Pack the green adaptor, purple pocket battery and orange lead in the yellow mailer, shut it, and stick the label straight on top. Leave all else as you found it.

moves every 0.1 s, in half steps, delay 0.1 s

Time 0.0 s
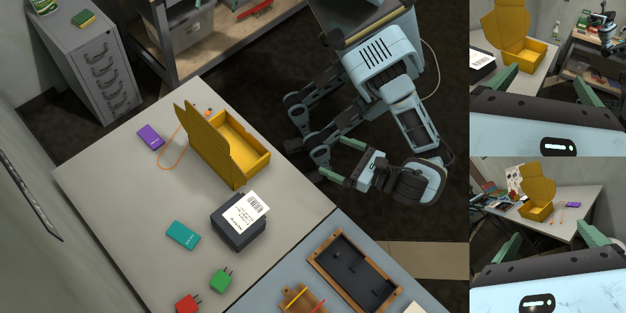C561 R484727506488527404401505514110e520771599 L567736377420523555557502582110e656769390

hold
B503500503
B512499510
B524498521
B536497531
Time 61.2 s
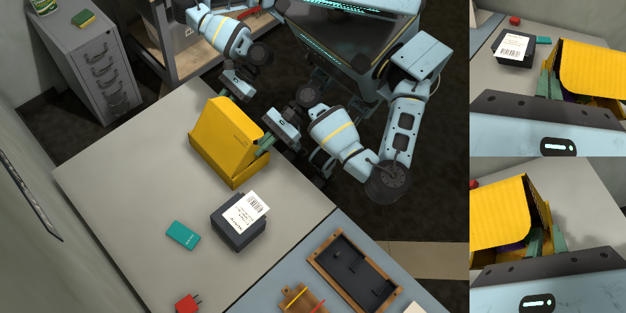C561 R487754423441562448434500575020e461717501 L515746382429541442436499577002e598728352

R494498526515480485500
R484486527510470493500
R478480525504466498500
R475478522502464500500
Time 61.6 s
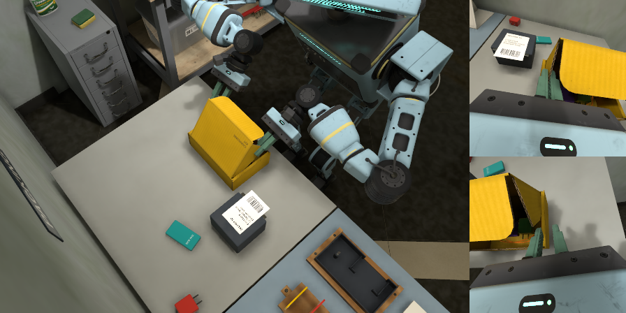C561 R485753429456572446422499562020e458716514 L515746382429541442436499577002e598728352

R477476509504464500500
R478474497504464500500
R477472483502464498500
R476472473502464500500
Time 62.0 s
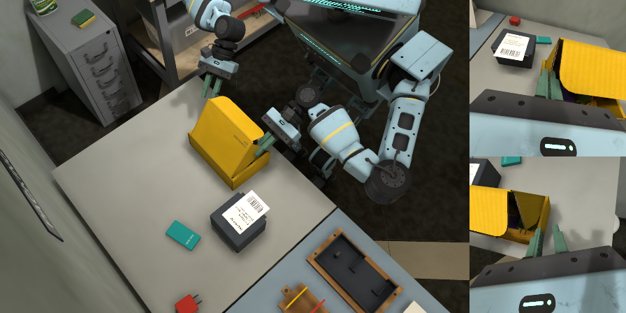C561 R480748430472573438408498539020e458714531 L515746382429541442436499577002e598728352

R476470467504464500500
R478470467504464500500
R478470465502464500500
R478472467502464500500
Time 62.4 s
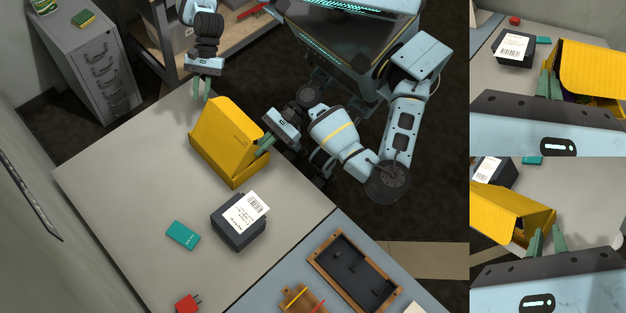C561 R475741423490575435401498513020e458713533 L515746382429541442436499577002e598728352

R480472467502464500500
R488474463504464500480
R499480458504464500500
R511486453502464502500
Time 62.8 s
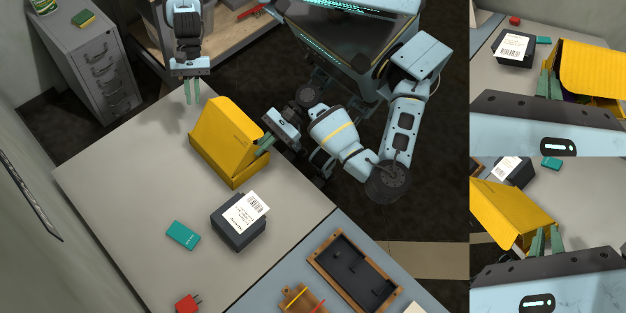C561 R471736416508577436401499486006e458712527 L515746382429541442436499577002e598728352

R529496448502466502500e504492434
R548500439502466500500
R560504434502464500500
R564512438504466500500
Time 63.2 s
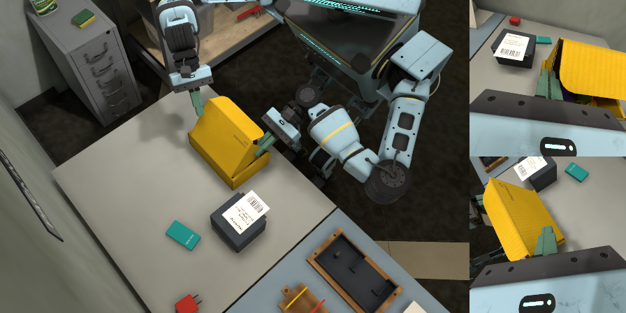C561 R479735403525578442408499460000e459711512 L515746382429541442436499577002e598728352

R558518462502476500500
R545522489500486500500
R524514503
hold
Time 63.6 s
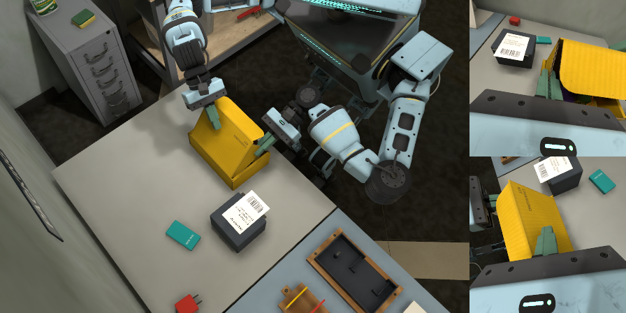C561 R491738397534579448416500445000e461714500 L515746382429541442436499577002e599728352

hold
hold
R506506506500498500500
R513510511 L500506498502500498518
R513510509502498500500
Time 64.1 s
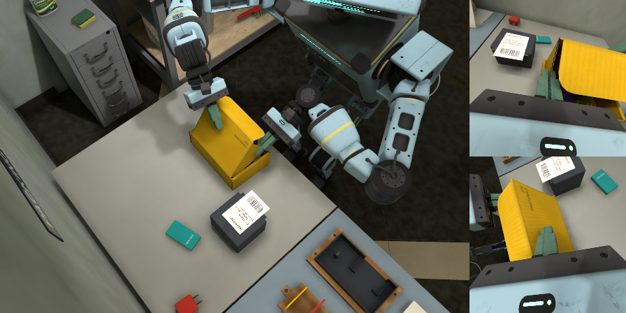C561 R492739398534578448416499445000e461714501 L515746382429541443437499577002e599728352

hold
hold
L500500500502498498500
R502504502 L502504504505498492500
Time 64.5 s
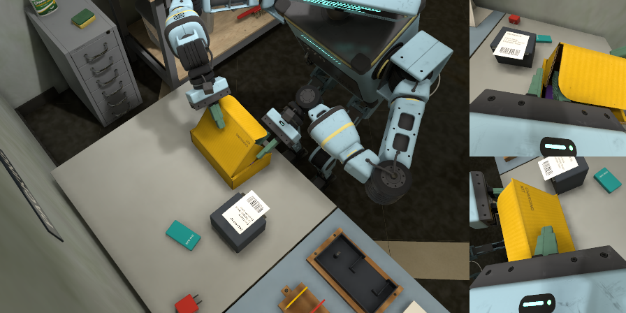C561 R493739399534579448417500445000e461714501 L515747382430542443436499577020e599729352

R504506504 L507508510511498485500e490482501
L511514513517496479500e488468501
R504506504 L515516517520496475500e488474503
L519514519522500473500e496486500
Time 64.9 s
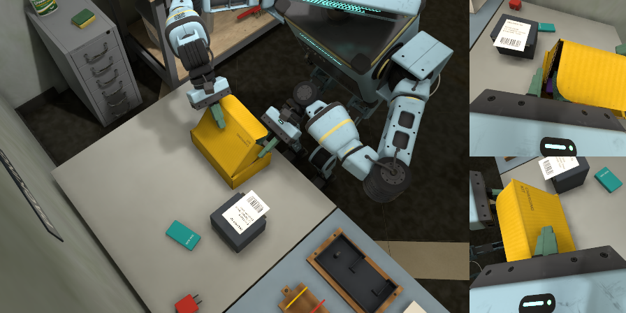C561 R493740399534579448417500445000e461715502 L517749384437555446435499576020e597725352

L525510516520508475500
L532498506513520483500
L536488498505530492500
L536484500502536498500
